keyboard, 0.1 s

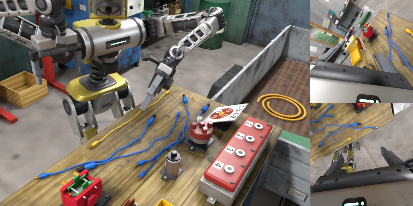R -248 433 761, 0 100 0, -76 0 -65, 110. L 11 542 815, -43 39 -82, -17 85 50, 110. Base. Camera 767, 4 56 83, 100 -7 0

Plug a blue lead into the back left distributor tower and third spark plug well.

L> d6 f17 w9 i6 q5 j3
